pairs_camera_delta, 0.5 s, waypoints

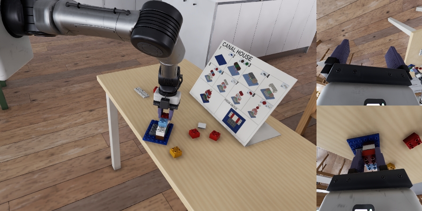R 30 36 974, -5 83 56, 96 19 -19, 30. L -721 -442 1201, 2 79 62, 100 -2 -1, 94. Base. Camera 640, 5 -83 -56

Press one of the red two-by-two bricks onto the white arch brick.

R: position x=+0 y=+3 z=+2 rotation rx=+0.5 ry=+0.0 rz=-0.1 grip=-30 | L: position x=-1 y=+0 z=+0 | base forward=+0 left=+0 turn_left=+0.0
